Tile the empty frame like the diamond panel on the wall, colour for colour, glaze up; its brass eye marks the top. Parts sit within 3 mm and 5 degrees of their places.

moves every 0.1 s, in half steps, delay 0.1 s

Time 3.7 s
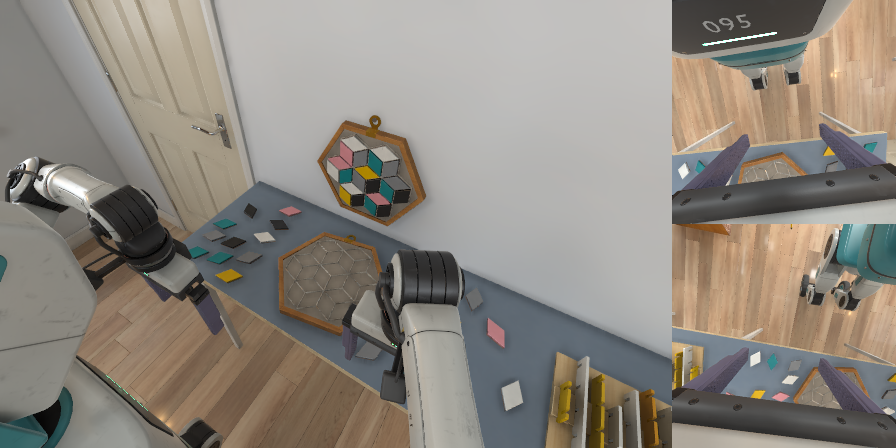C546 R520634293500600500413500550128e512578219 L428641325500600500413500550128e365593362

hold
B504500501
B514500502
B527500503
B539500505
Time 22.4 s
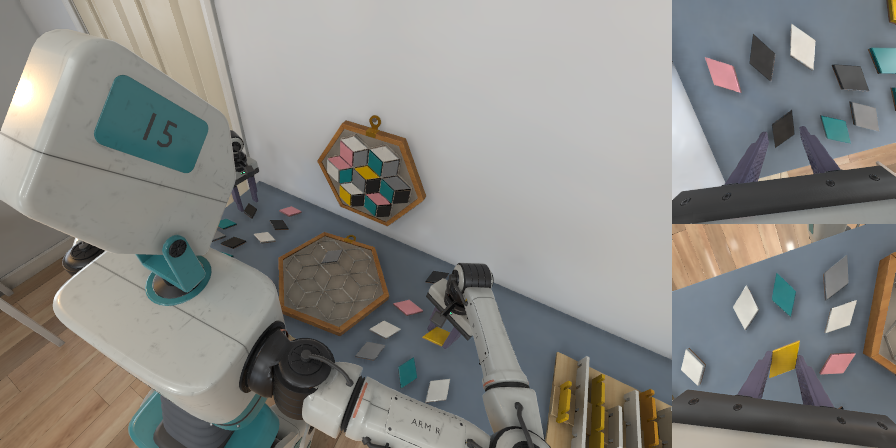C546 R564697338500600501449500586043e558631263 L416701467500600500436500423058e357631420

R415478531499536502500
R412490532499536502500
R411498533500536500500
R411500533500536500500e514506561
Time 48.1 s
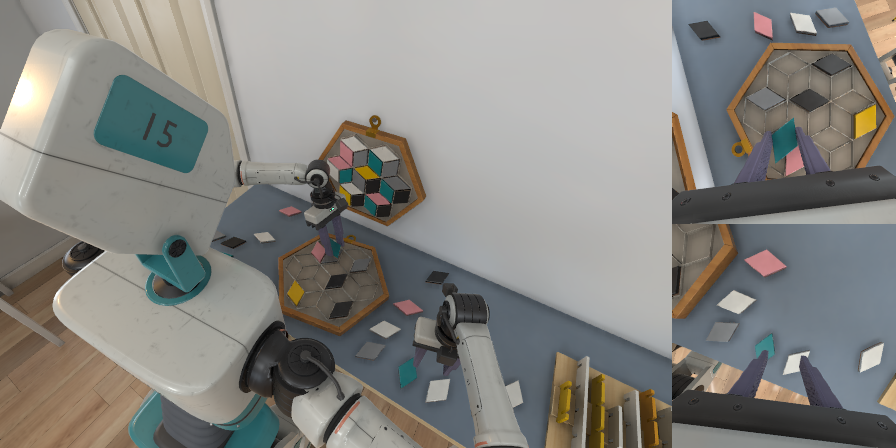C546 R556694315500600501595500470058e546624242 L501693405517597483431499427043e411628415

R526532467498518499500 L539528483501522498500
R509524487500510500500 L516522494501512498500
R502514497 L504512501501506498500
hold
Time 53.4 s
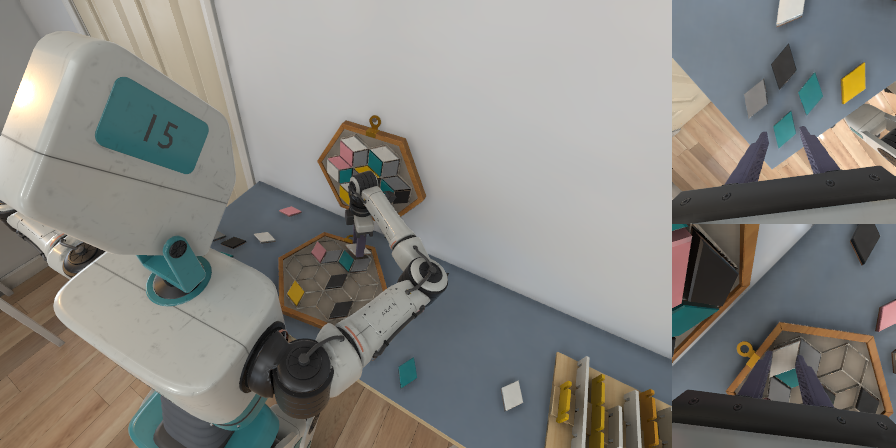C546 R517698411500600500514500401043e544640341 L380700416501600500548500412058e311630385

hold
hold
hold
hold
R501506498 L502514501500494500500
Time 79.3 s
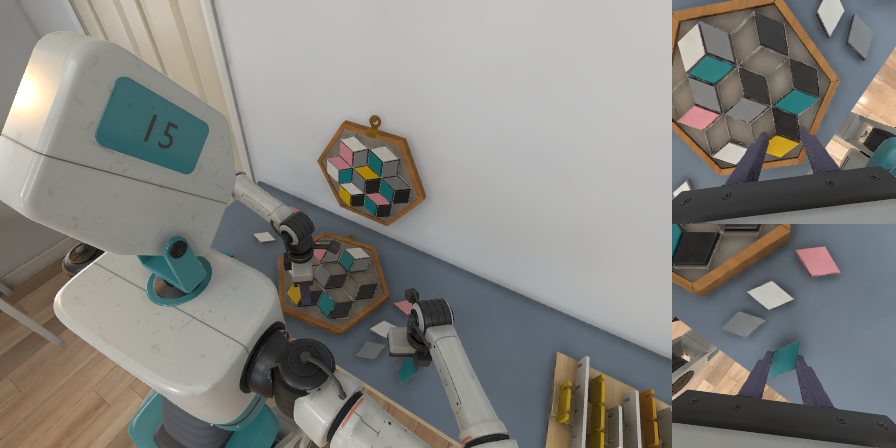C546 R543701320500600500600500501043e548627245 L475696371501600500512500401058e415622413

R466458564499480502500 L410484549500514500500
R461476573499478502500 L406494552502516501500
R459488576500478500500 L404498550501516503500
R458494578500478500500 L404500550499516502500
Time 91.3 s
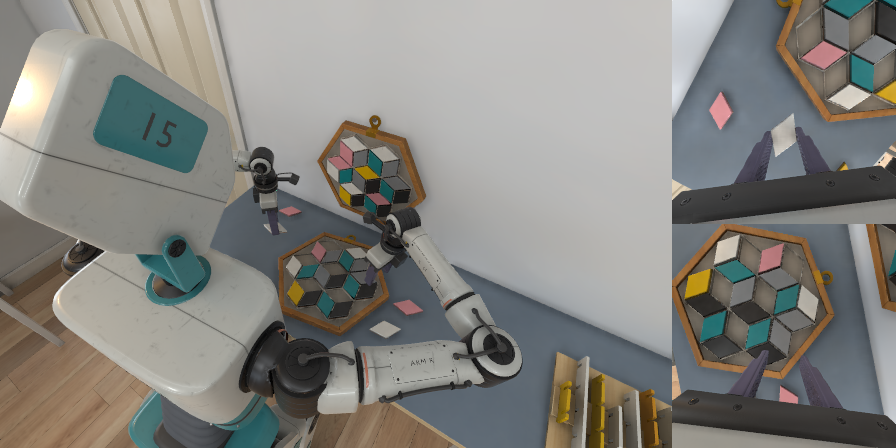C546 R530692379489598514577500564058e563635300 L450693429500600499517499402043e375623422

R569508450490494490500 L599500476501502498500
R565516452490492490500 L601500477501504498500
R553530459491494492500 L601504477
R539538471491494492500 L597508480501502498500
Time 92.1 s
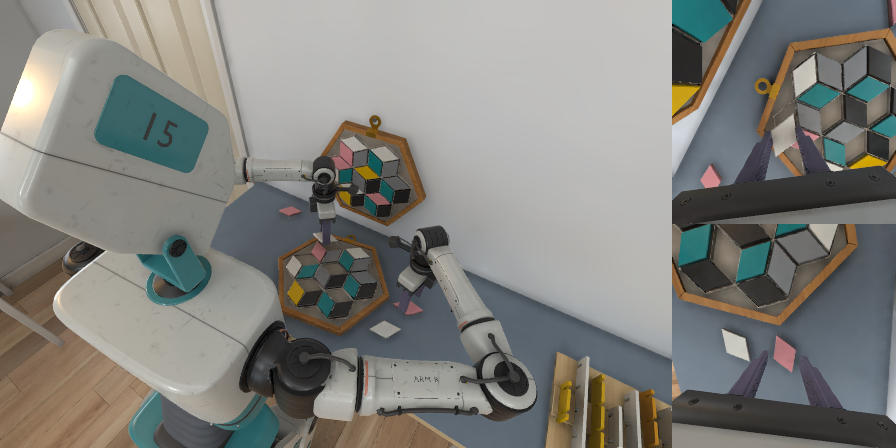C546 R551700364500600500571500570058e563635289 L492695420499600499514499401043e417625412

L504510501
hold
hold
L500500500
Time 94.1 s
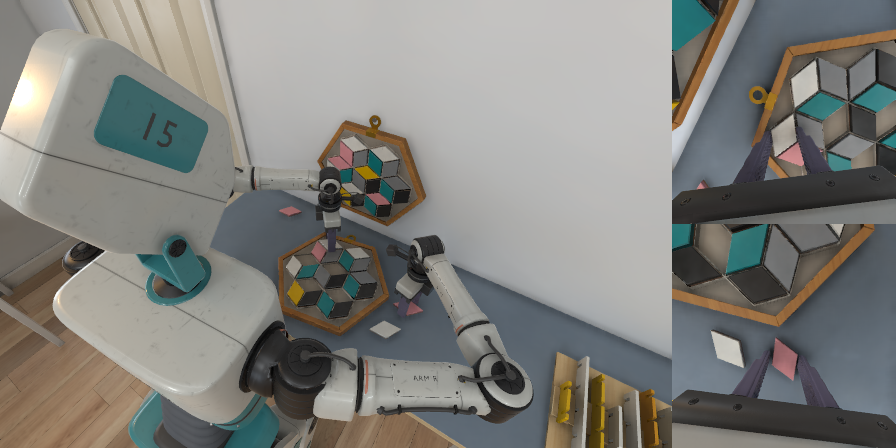C546 R551708364500600500571500570043e563637289 L494702419500600500514500401056e420629410

hold
R500494500500500500490 L500492500
R500482500 L500478500
R494464501 L488462506501498498500
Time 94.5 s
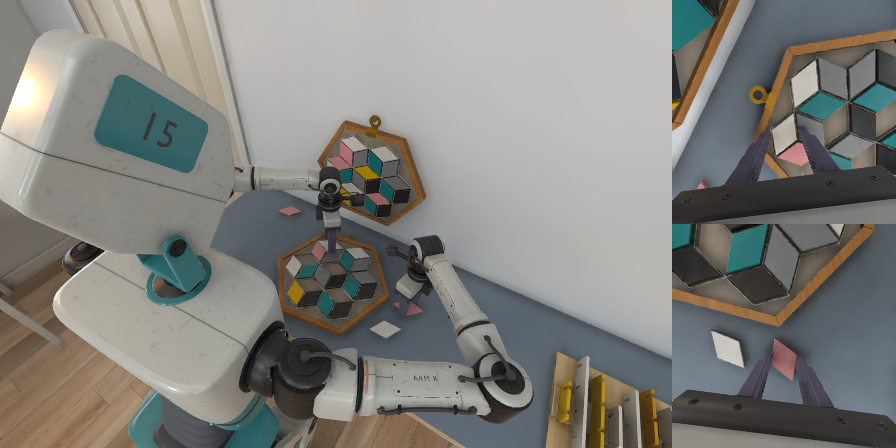C546 R551708364500600500571500570043e563637289 L494701419500600500514500401058e420629410

R483446503500502500500 L466452513501496496500
R465442505500504500500e501480516 L446460526501492496500
R447452510500504500500 L431480540500490493500
R434466510497504501500 L427496552501490491500
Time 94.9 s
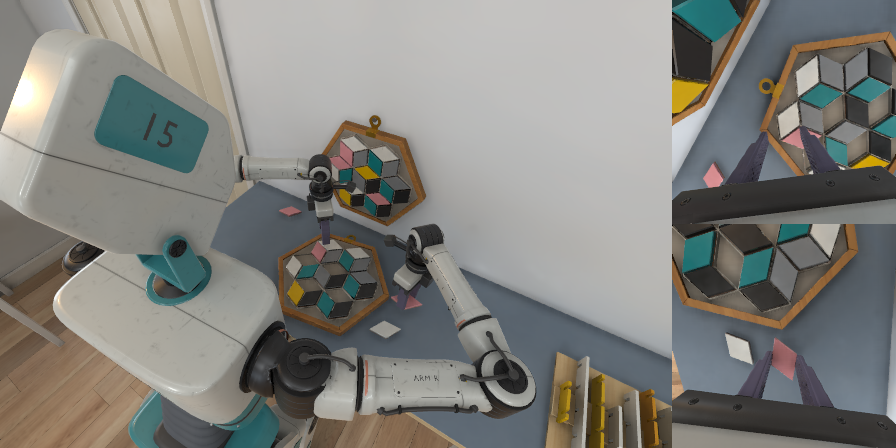C546 R547697364500600501572499569043e563634291 L488693423503600501517500401058e411624415

R426480512499504502500 L431500561501488491500
R425490514500504500500 L436500568500488493500
R423496512500504500500 L441500571500488493500
R423498512500504500500 L448500576503488492500
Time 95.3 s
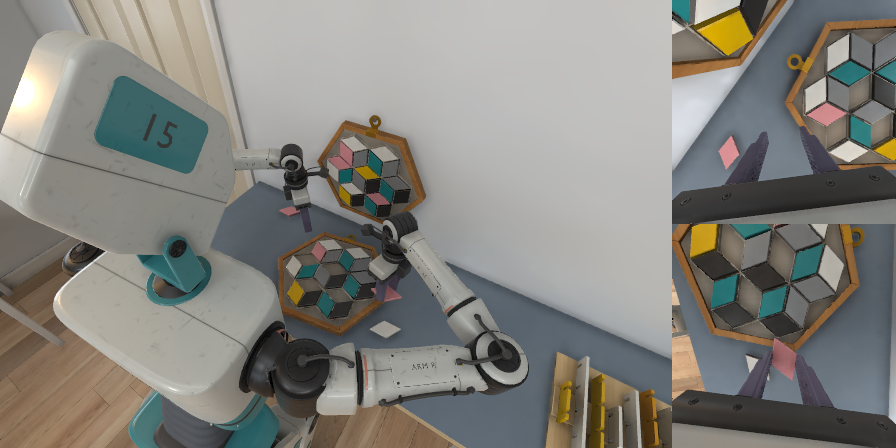C546 R532692367501600500575499567043e563634299 L472692436509600502525500403058e392624421

R423500512501504503500 L450500580503488492500
R424504511501504503500 L456500581503488492500
R424508511500504500500e486500556 L463502584504488491500
R429514511500504500500 L474516577504488491500
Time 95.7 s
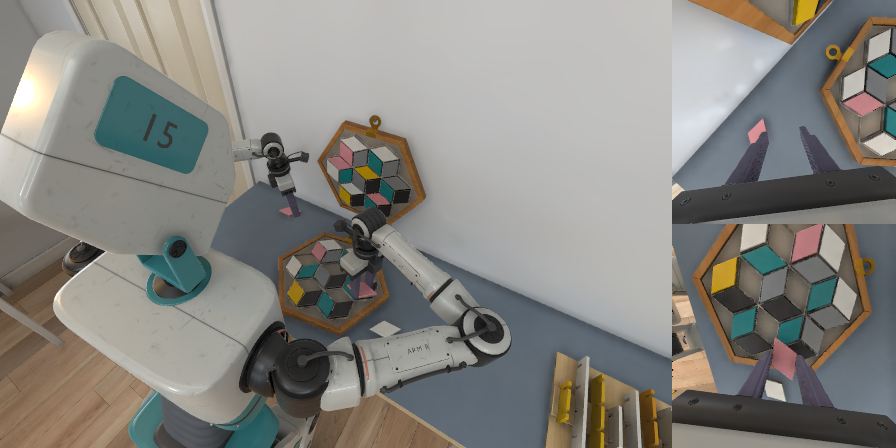C546 R515692369500600500577500564043e561635311 L461692453516599505534499406058e380626423

R440520509 L482536558505490493500
R459522506499502502500 L489542536503492495500
R481520504 L496530517503494495500
R493514500502502501500 L499516504502496497500
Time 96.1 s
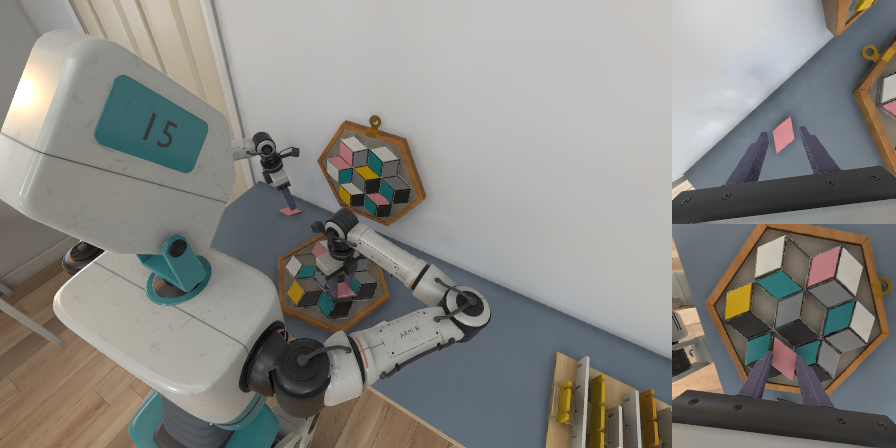C546 R502696371501600500578500562043e557636322 L456698466521597509541499409058e378630423

hold
hold
L500500500
hold
hold
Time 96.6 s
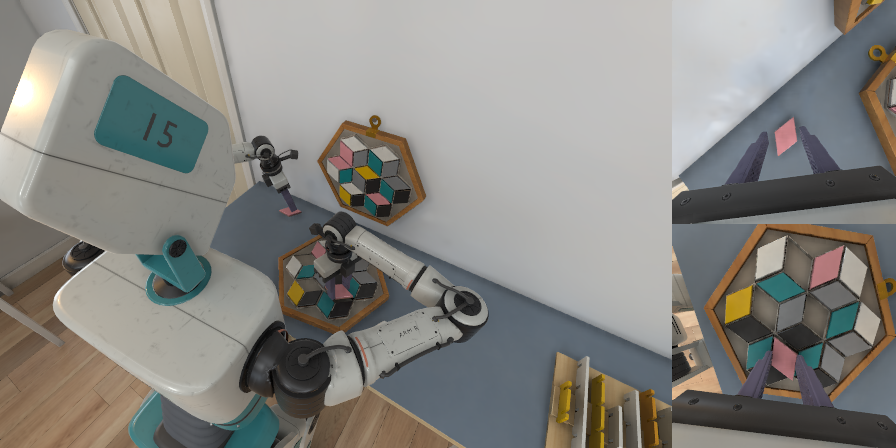C546 R501698371500600500579500561043e557637322 L456700467522597510543500410058e377631423

R502506501 L501514498
R504512501 L501526498
R503514499 L500530500
R500514500 L500526500
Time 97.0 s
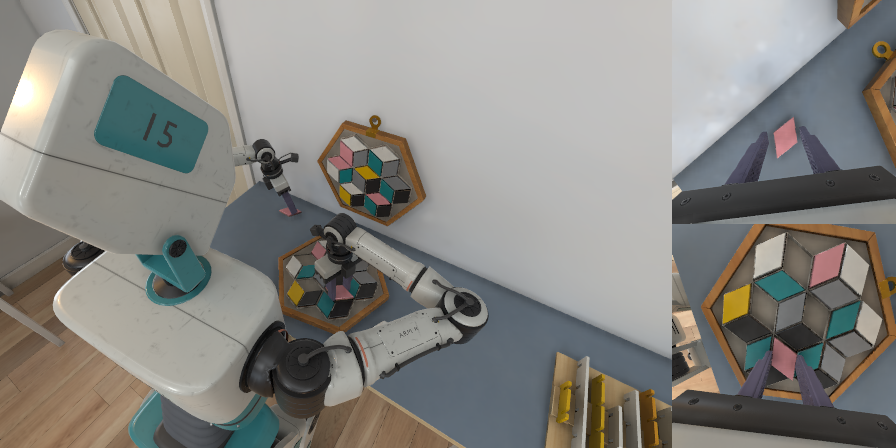C546 R501700371500600500579500562043e557638321 L456704467522597510543500410058e377632423

R500510500 L500518500
R500506500 L500510500
hold
L500502500
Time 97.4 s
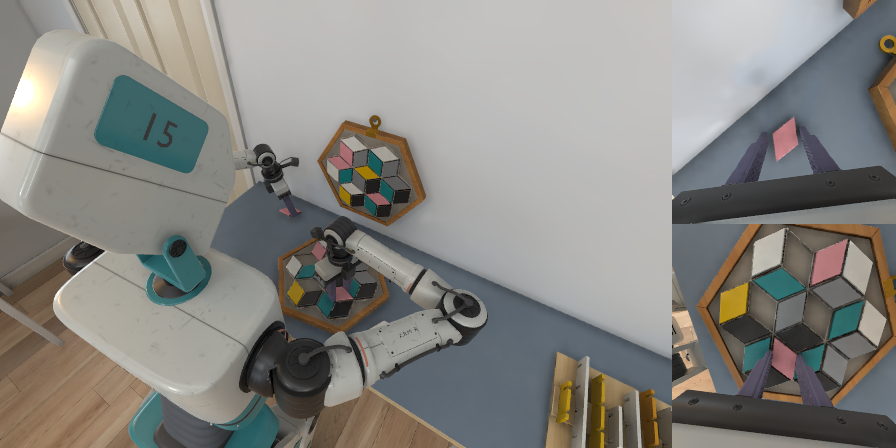C546 R501702371500600500579500562043e557639321 L456707467522597510543500410058e377634423

R500500500500500500515 L500500500500500500483
hold
hold
hold
hold
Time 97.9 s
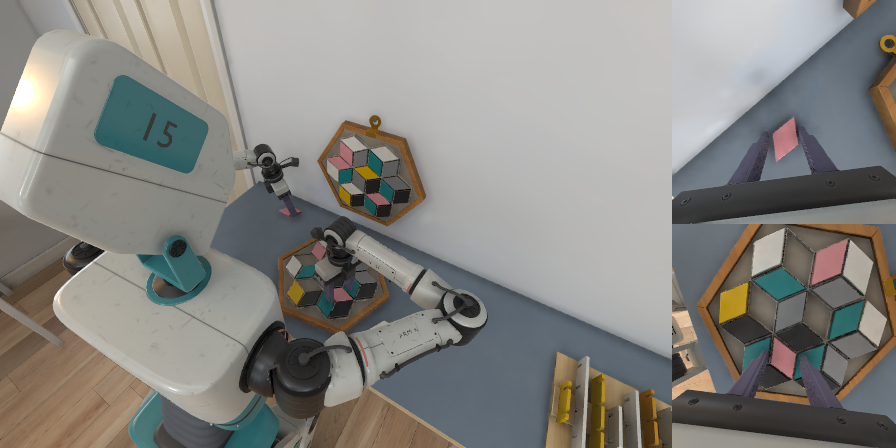C546 R501702371500600500579500562058e557639321 L456707467522597510543500410044e377634423

hold
R500496500 L500498500500500500490
R501484498 L500486500
R506468495 L502468497
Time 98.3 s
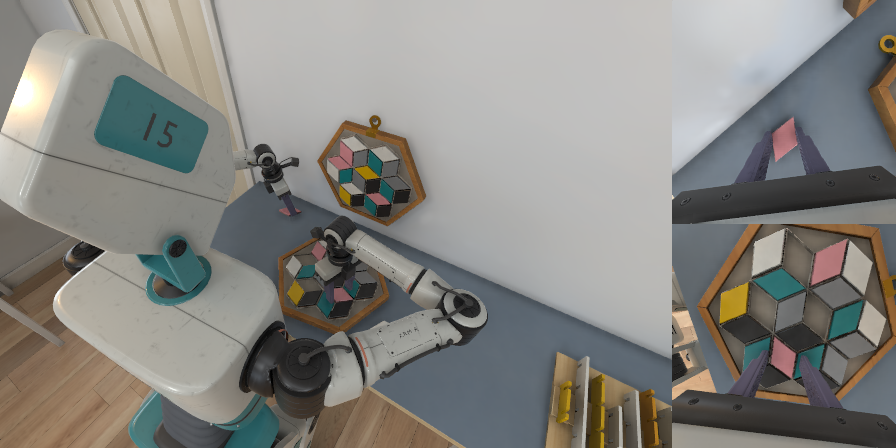C546 R501701371500600500579500562058e557639321 L456707467522597510543500410043e377634423

R528460478500494500500 L507448483500504500500
R553460459500488500500 L512436465500506500500
R570472444500482500500 L519444440500508500500e493464500
R579488438498476499500 L525462422500510500500
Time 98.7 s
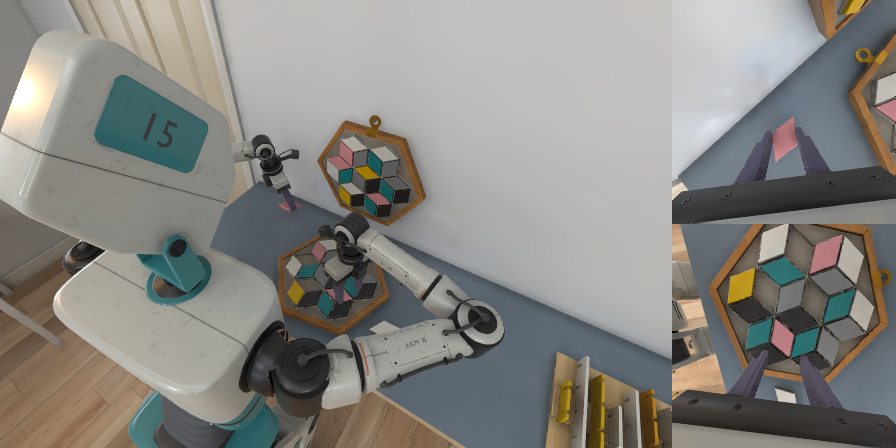C546 R510693365500600501575499566058e560635313 L459695461522597510540500408043e376630423

R581502437498474499500 L526480413500512500500
R578512437498474499500 L528492410499512502500
R566526446498474499500 L530498411499512502500
R552536460500476500500 L531500410498512499500
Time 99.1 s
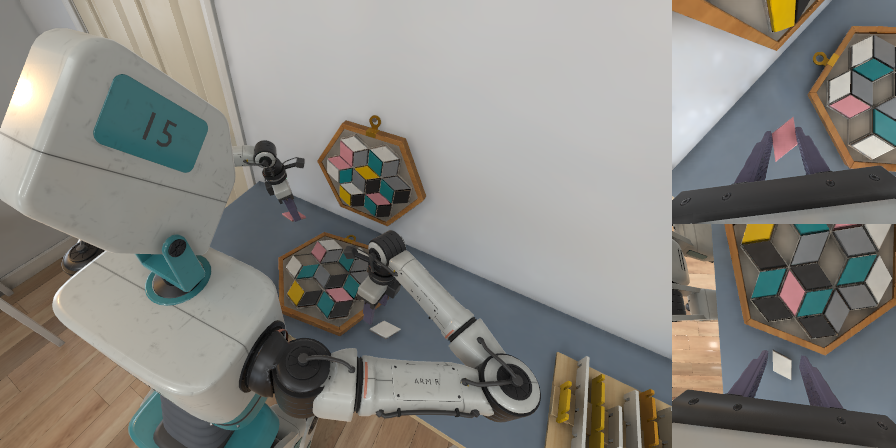C546 R527694351500600500560499580058e563633288 L465691442523597508532501405043e375625423

R529534479500482500500 L528500410498512499500
R511524491498488499500 L528500410498512499500
R504514498 L528504410499512502500
L529508413499512502500
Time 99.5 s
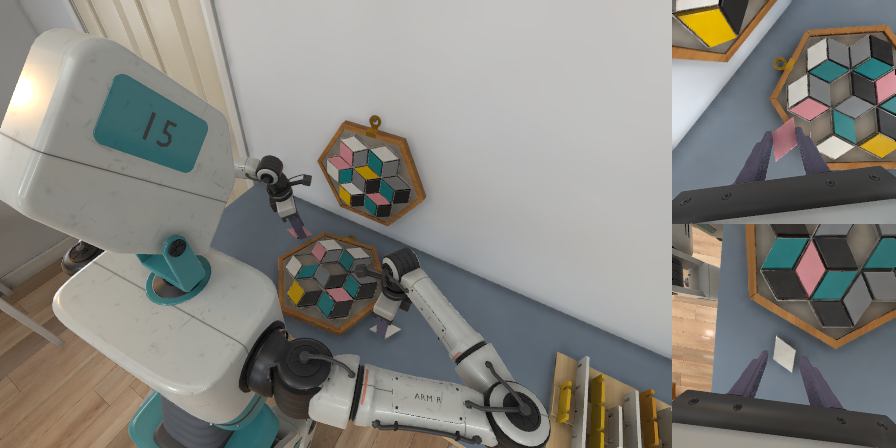C546 R533701347500600500550500587058e562634278 L471692422524597506523500403043e379625423

L525516422498510499500
L520522436498510499500
L513524460500508500500
L506520485500506500500
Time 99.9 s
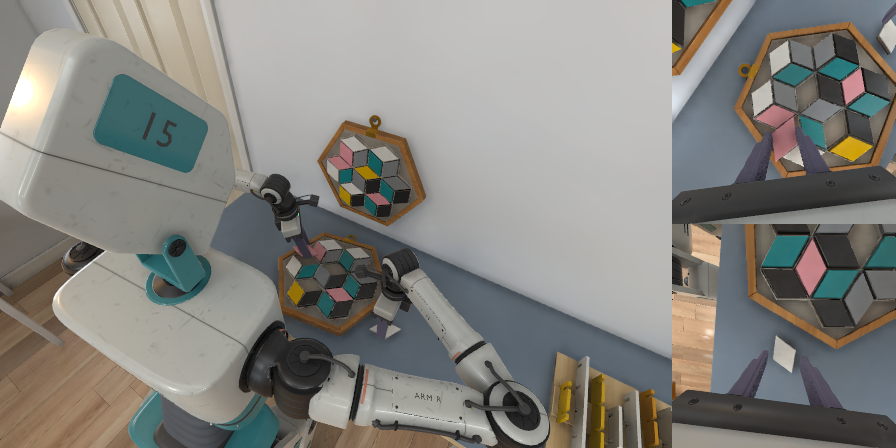C546 R533701347500600500550500587058e562634278 L476695406524597504515500401043e387626422

L501510496
hold
hold
L500500500
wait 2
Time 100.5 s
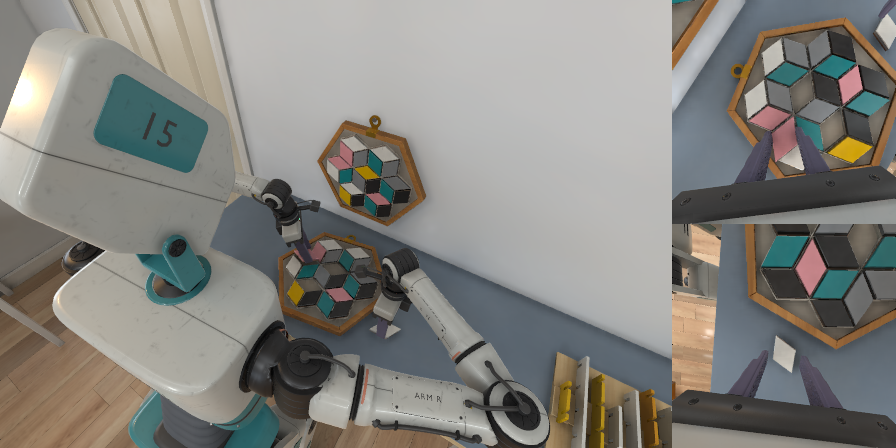C546 R533701347500600500550500587058e562634278 L477697405524597503513500401043e388627422

R500512500 L500506500e497496501
R498526499 L498512499
R498530499 L501514498
R500526500 L500514500
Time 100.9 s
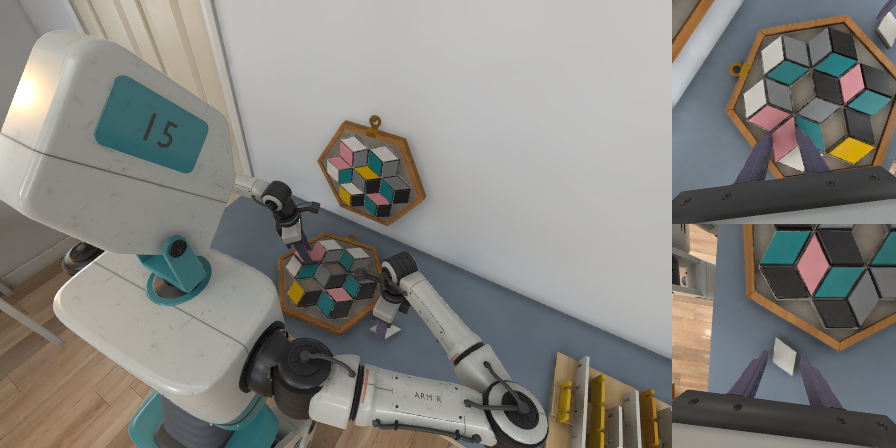C546 R532704347500600500550500587058e562635278 L477699405524597503513500401043e388627422

R502518501 L500510500
R500510500 L500506500
hold
R500502500
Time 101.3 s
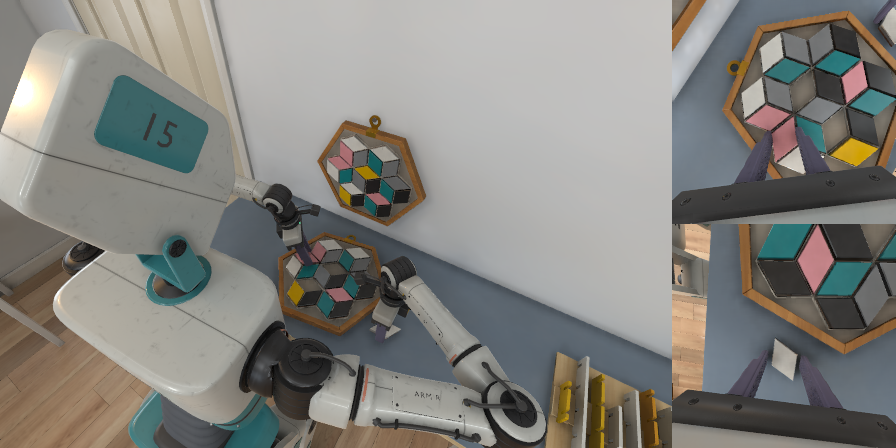C546 R532708347500600500550500587058e562636278 L477701405524597503513500401043e388628422

R500500500500500500483 L500500500500498500516
hold
hold
hold
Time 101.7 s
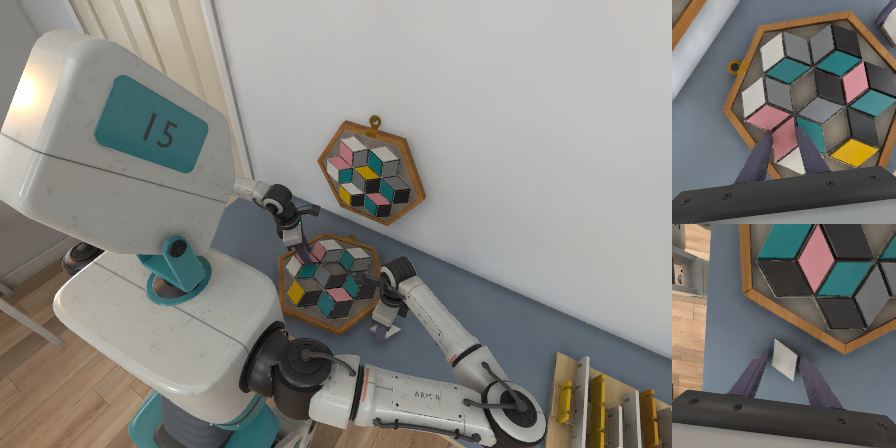C546 R532708347500600500550500587058e562636278 L477701405524597504514500401043e388628422

hold
hold
R500498500500500500490 L500498500
R500486500 L500486500
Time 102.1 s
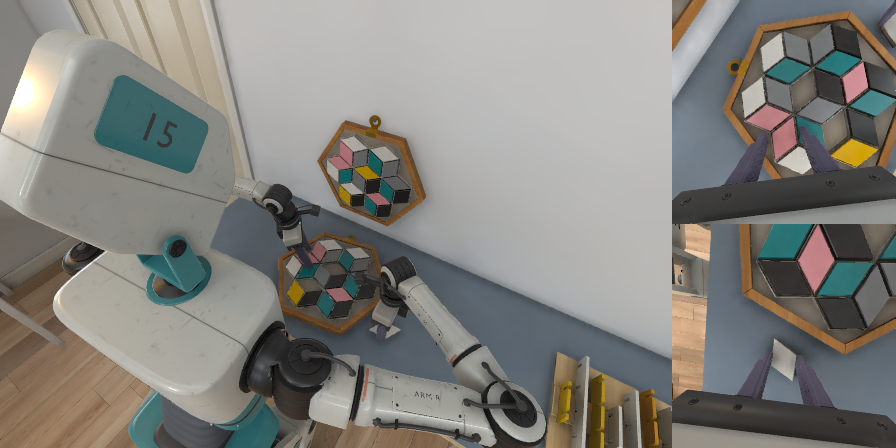C546 R532708347500600500550500587043e562636278 L477701405524597504514500401059e388628422

R499468502 L496472499500502500500
R484448509500504500500 L472462495499508497500
R469438520500508500500e508484535 L446460490501514496500
R448446532500510500500 L430470485501520496500
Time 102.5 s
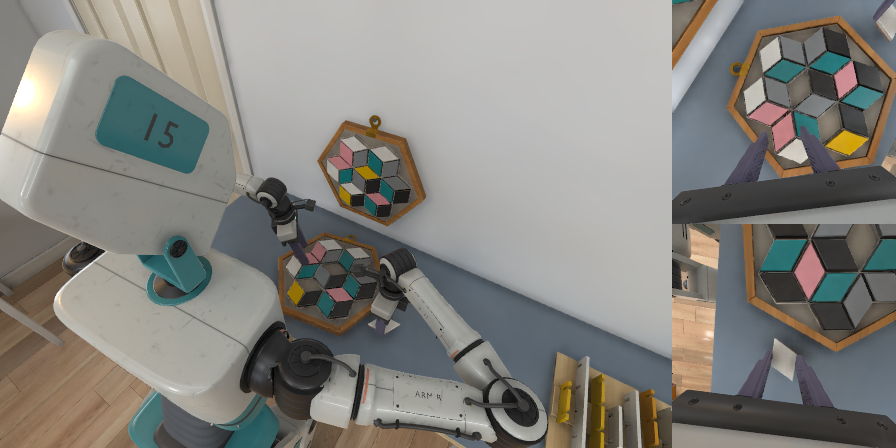C546 R530699348500600500552500585043e562635279 L473695404525597503510500401059e385626422

R432462543500514500500 L419484480499524494500
R424480547500514500500 L416494481499526494500
R421490550500514500500 L413498481499526494500
R421496550500514500500 L413500481499526494500
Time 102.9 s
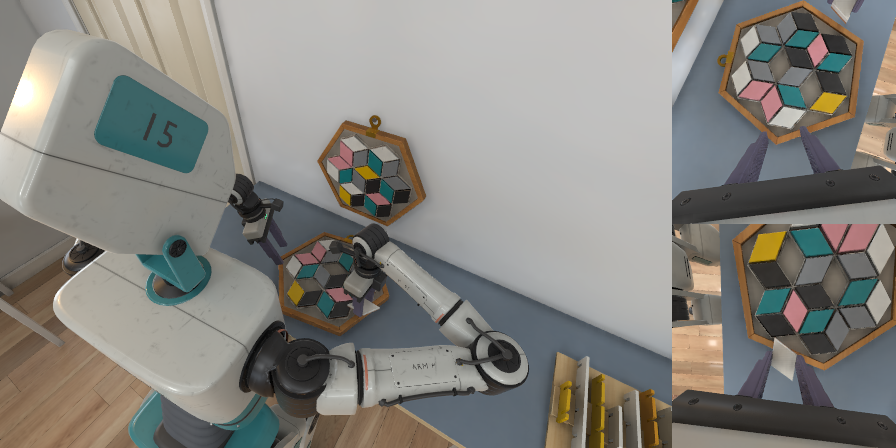C546 R515692358501600500560500580043e563634298 L455691400530595498492501400059e365625421

R421500550502514501500 L413500478498526496500
R421502550502516501500e468498595 L414500480496528495500
R421502550502516501500 L414502480496528495500
R420504549502514501500 L413510481498526496500
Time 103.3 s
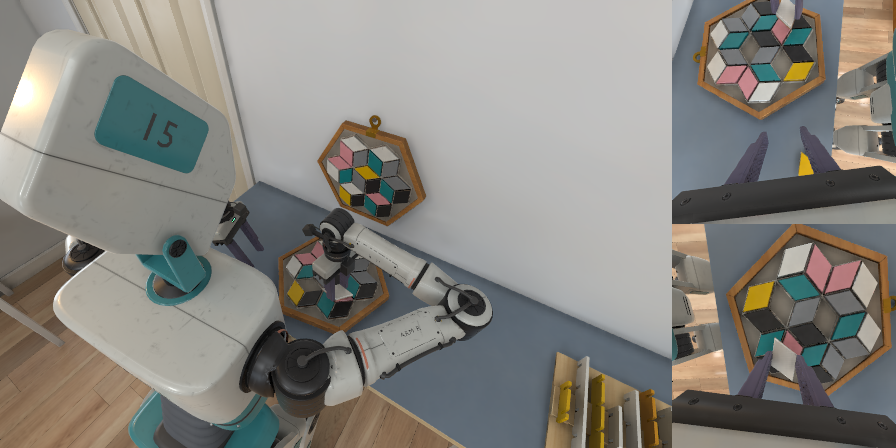C546 R497692369501600500569500572043e557634321 L435691395534594490471500404059e341628413

R423508549502514501500 L418516482498526496500
R432514543502514501500 L433526485496526495500
R446522533502512501500 L448534488496524495500
R468522522502508501500 L470532491497518498500
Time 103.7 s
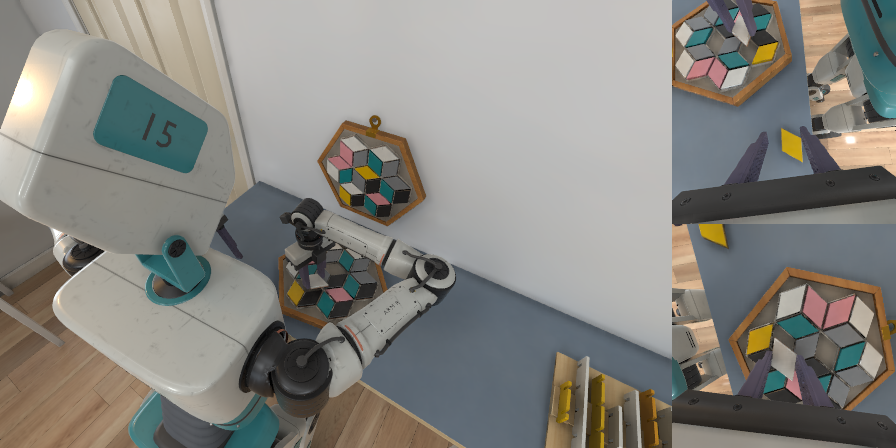C546 R481695379501600500577499564043e546635339 L419696391535592482453500412059e321631398

R486518510499506502500 L490522498498512499500
R496512502 L497510501
R500504500 L500504500
hold
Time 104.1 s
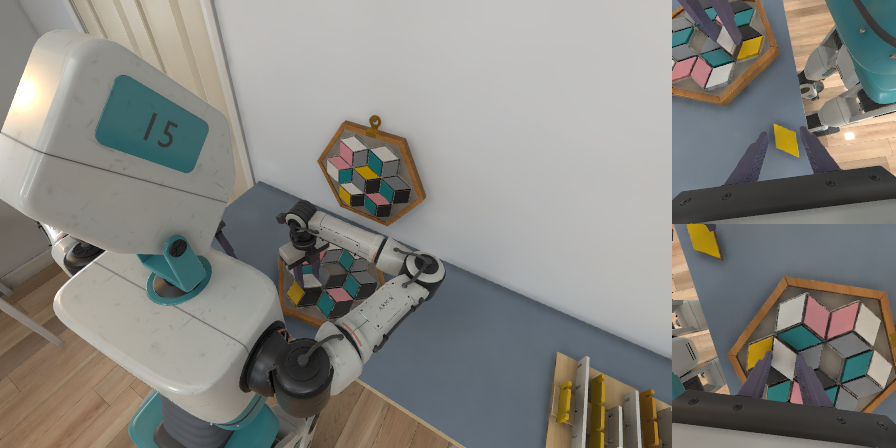C546 R478698381500600499579500561043e543638343 L416700391535591478447500415059e318632395

L500500500
hold
hold
R501506498 L500512500
R503512499 L501526503500502500500
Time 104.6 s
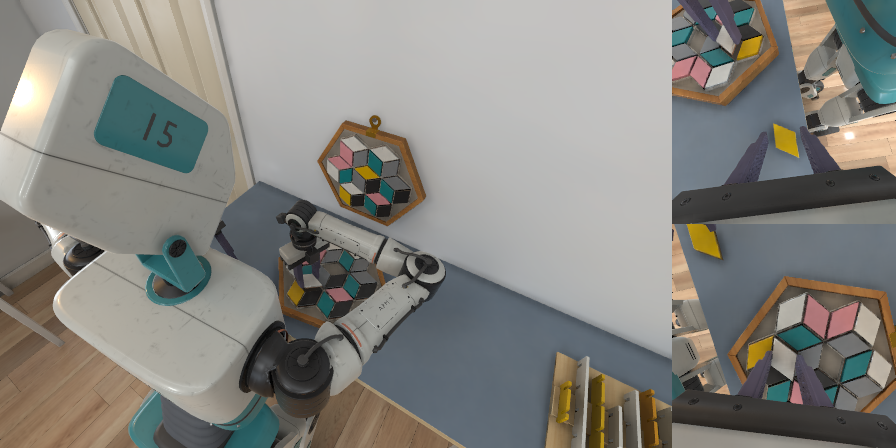C546 R478698381500600500579500561043e543638343 L416700391535591478447500415059e318632395

R503514499 L501530503
R500514500 L500526500
R500510500 L498518499
R500506500 L500510500
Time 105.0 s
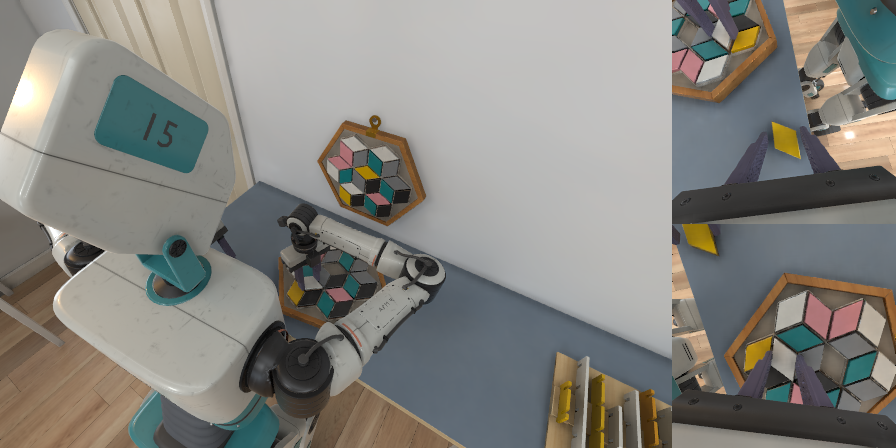C546 R478701381500600499579500561043e543639343 L416706391534591478446500416059e319633396

hold
hold
R500500500501500498515 L500498500500500500483
hold
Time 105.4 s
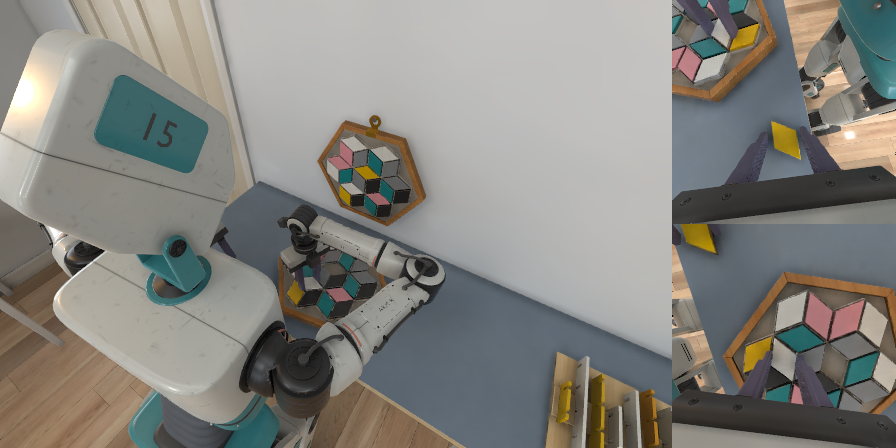C546 R479702381500600500579500561043e543640343 L416707391534591478446500416059e319634396

L500500500
hold
hold
hold
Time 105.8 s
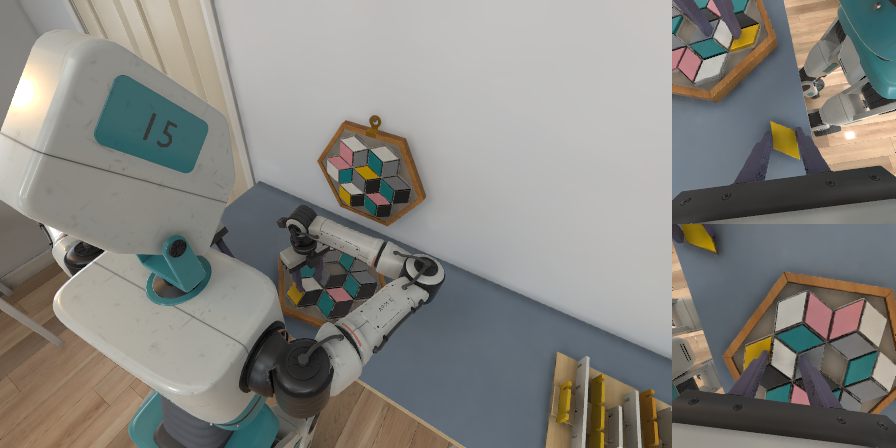C546 R479702381501600500579499561058e543639343 L416707391534591478446500416044e319634396

L500500500500500500497
hold
R500498500 L500498500500500500490
R500484500 L500484500
R505468496 L504464501
R526456487 L522446500500502500500
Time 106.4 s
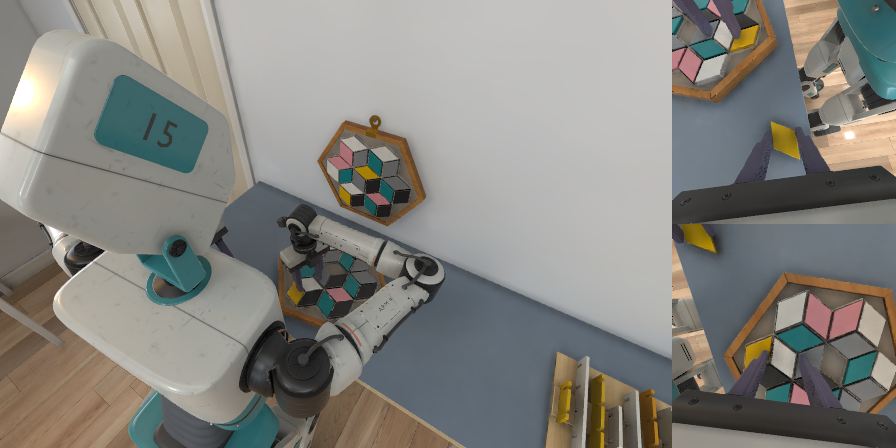C546 R479700381501600500579499561058e543639343 L416705391534591478446500416043e319633396

R551448479 L546436500500506500500e541482546
R571454471 L571446503500508500500e570480568
R582464467 L590466504500510500500e595488573
R586470464499500502500 L600482503500512500500e606490571
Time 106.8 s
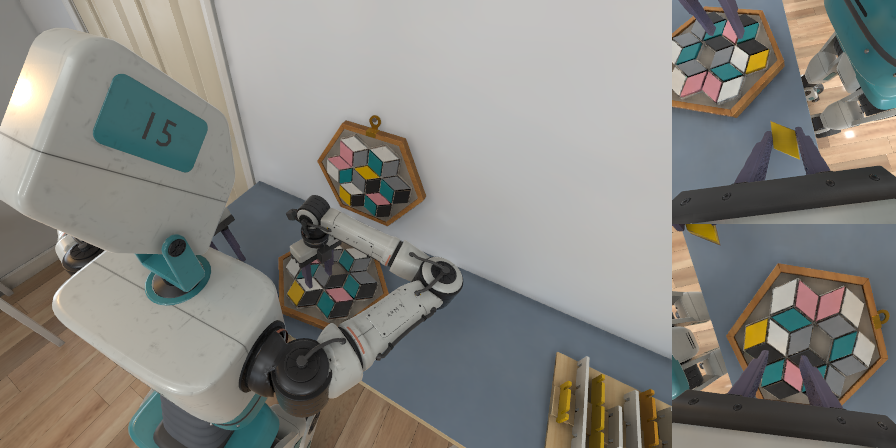C546 R489690376501600500579499561058e550633334 L425693391533591477443500418043e328630404

R587474463 L603492503501512498500
R587476463 L603498503501510498500
R587476463e528486415 L603500503501510498500
R587478463e519484413 L604500504499510497500
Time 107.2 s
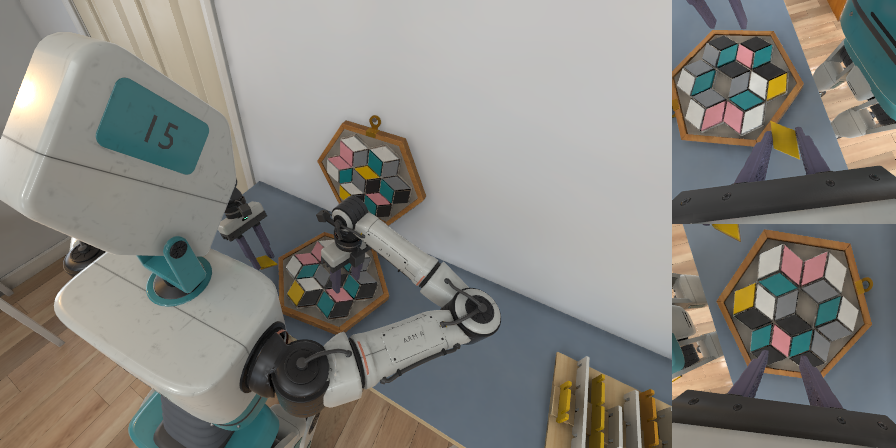C546 R508684368499600500579500561058e559632315 L448691392530592474436499423043e353629418

R587478463 L604502504499510497500
R587478463 L603502503501510498500
R586476464 L603500503501512498500
R578478469 L601502505501512498500
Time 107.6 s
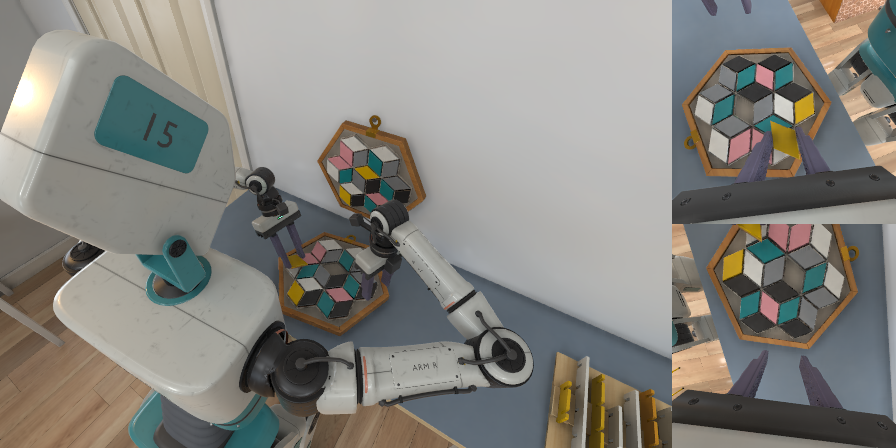C546 R527679360499600500579500562058e563629296 L471691393528591471429499429043e378629423

R565482472 L599508505501510498500
R545488480 L589516506501510498500
R525494488 L573522504502508497500
R511496495 L544524504502506497500
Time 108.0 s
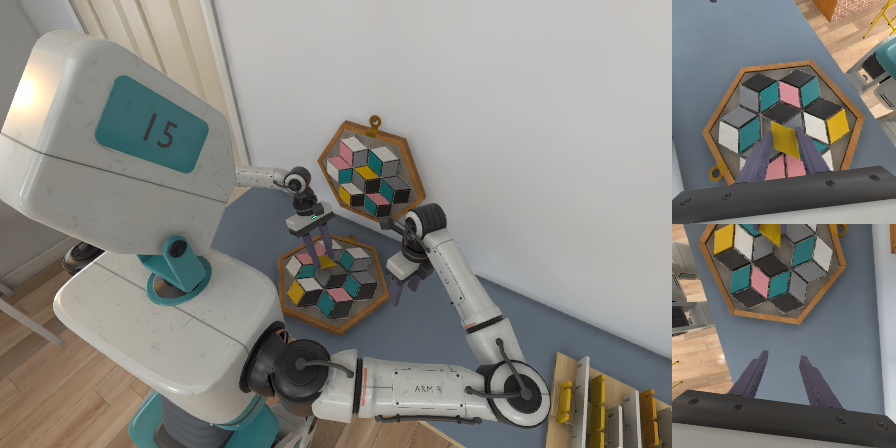C546 R542675354499600500579500562058e563629285 L493692393525591468423499436043e401631419

L517522504501504498500
R499500502 L505514503
hold
hold
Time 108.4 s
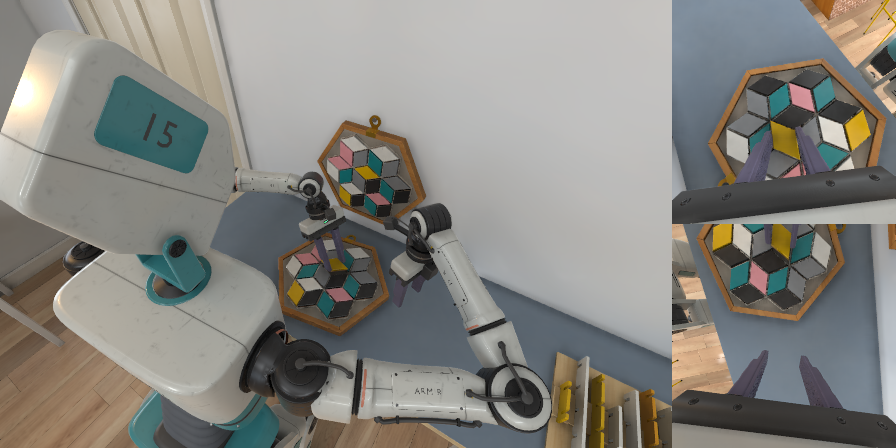C546 R543674353500600500579500561058e563629284 L499697394525591468421500438043e407634417

hold
hold
L501506503
L499512504
L499516502
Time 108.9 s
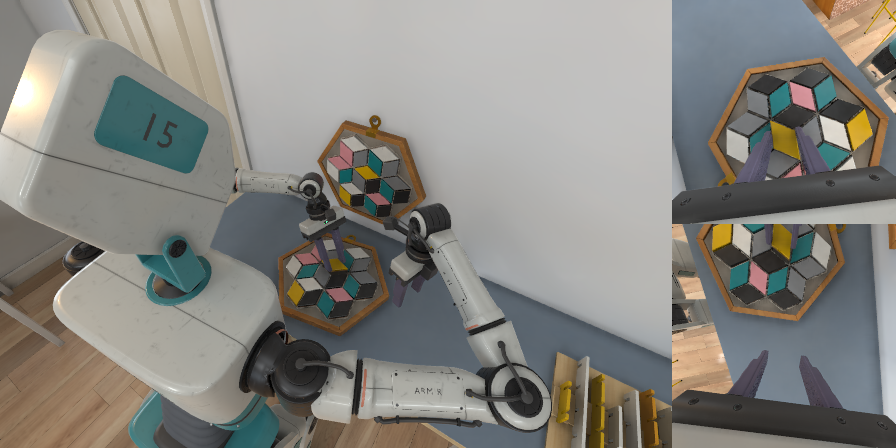C546 R543674353500600500579500561058e563629284 L499698394525591468421500438043e407634417

L500514500
L500510500
L500506500500502500515
hold
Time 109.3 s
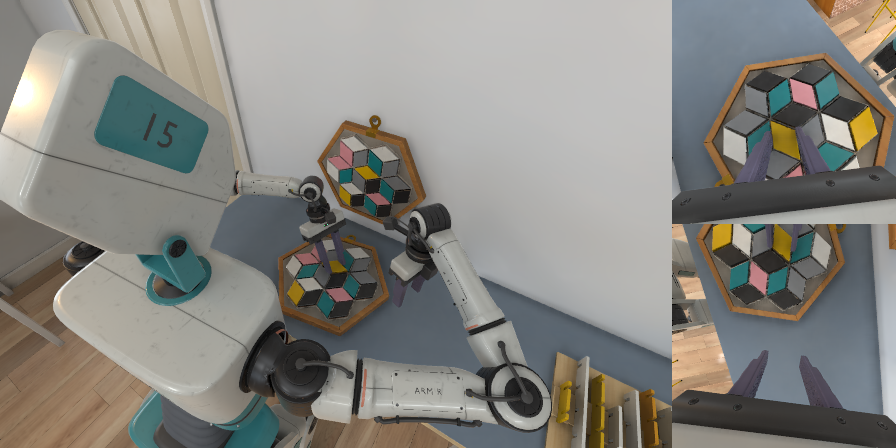C546 R543674353500600500579500561058e563629284 L499701394525591468421500439043e407635417

hold
hold
hold
hold
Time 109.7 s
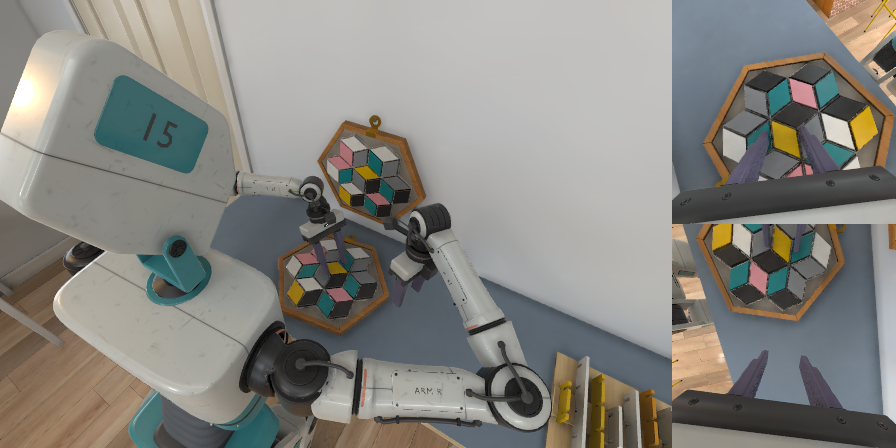C546 R543674353500600500579500561058e563629284 L499701394525591468421500439058e407636417

hold
L500490500
L499476502
L493460507505500503500
L485448514510500510500
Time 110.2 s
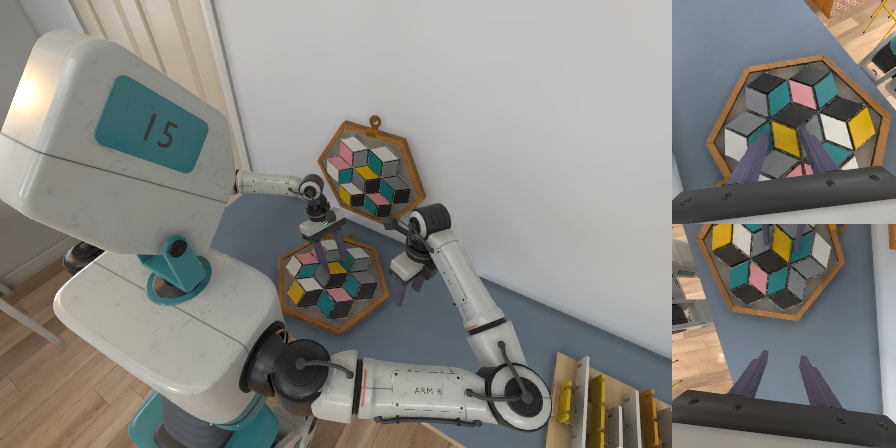C546 R543674353500600500579500561058e563629284 L499698394525591468421500439058e407634417

L480444522517500514500
L475446529520500516500
L469448534522500518500
L467452538522500518500
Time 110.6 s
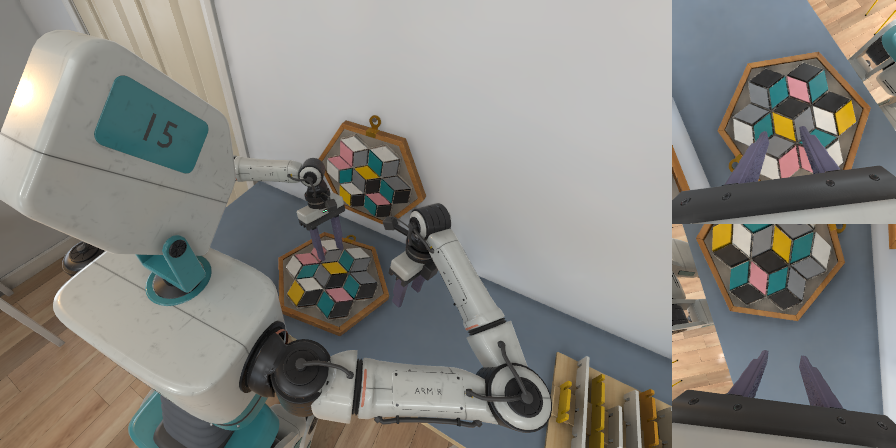C546 R543674353500600500579500561058e563629284 L494686399516596479421500439058e408624416

L469458534522500518500
L472464529521500515500
L480474522516500511500
L488486514509500508500
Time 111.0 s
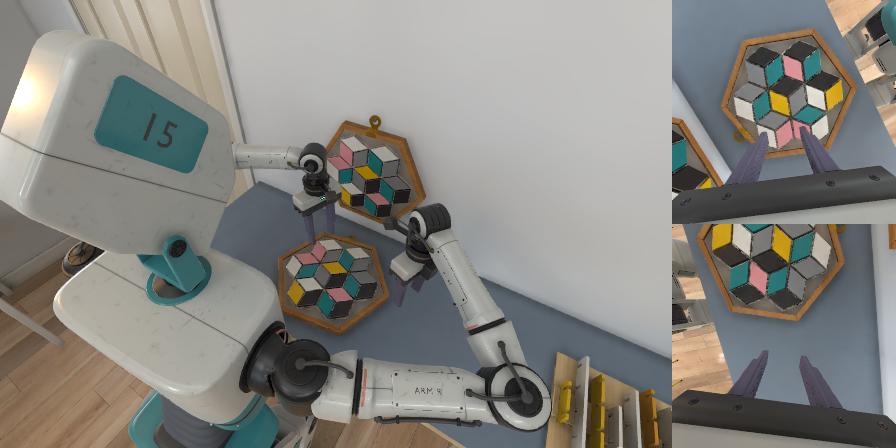C546 R543674353500600500579500561058e563629284 L487676407504600496421500439058e410613414

L495496507
L498498503502500501500
hold
L500500500
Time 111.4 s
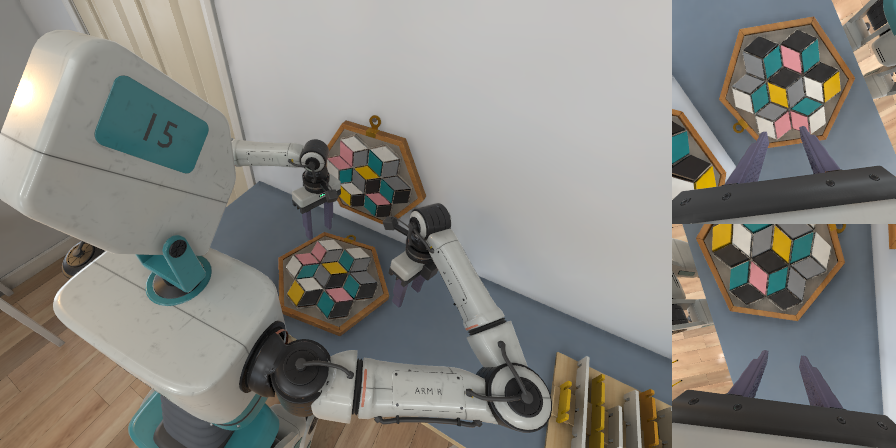C546 R543674353500600500579500561058e563629284 L486675409500600500421500439058e411611413

hold
hold
hold
hold
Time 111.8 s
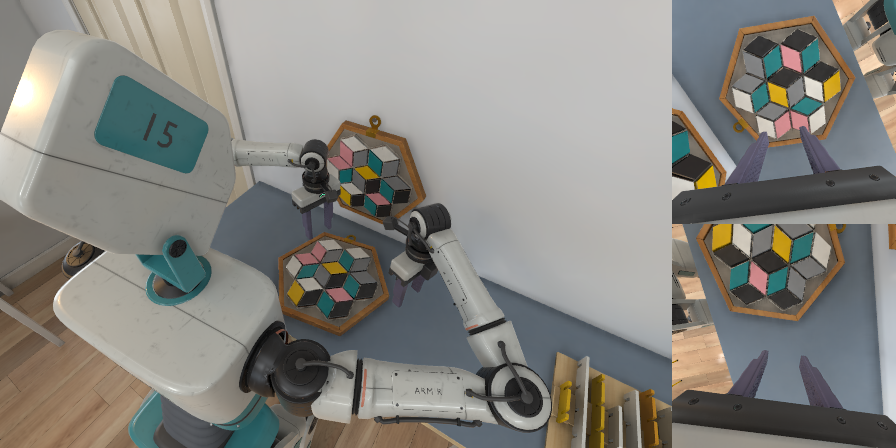C546 R543674353500600500579500561058e563629284 L486675409500600500421500439058e411611413

hold
hold
hold
hold
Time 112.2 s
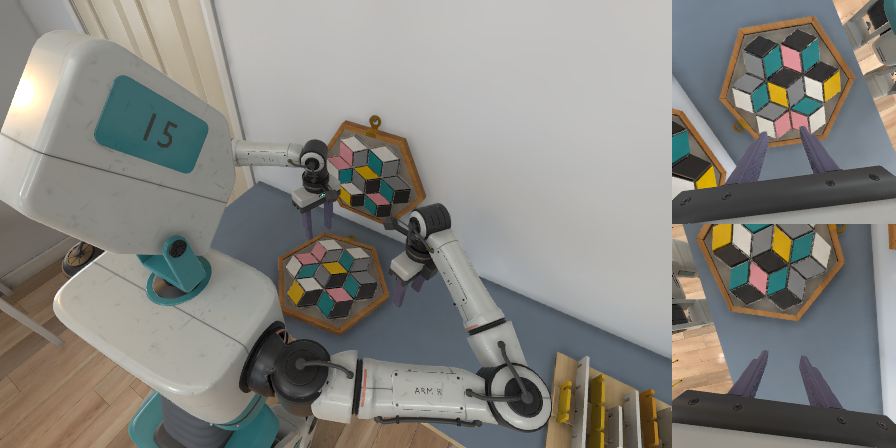C546 R543674353500600500579500561058e563629284 L486675409500600500421500439058e411611413

done
